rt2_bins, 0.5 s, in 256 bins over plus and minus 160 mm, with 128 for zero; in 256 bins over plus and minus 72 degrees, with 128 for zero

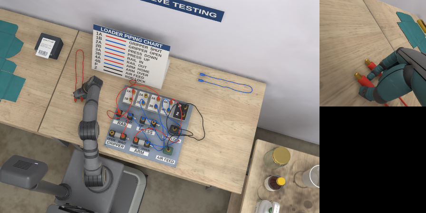R 451 247 5, 0 0 -100, -35 93 0, 8, tips 13 25 104, 13 54 106, 5 37 62. Base. Camera -35 -333 1957, 28 7 -96, 30 -95 2

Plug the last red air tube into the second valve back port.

0 128 128 128 128 128 128 255 128 132 127 128 123 126 128 128 126 128 128 128
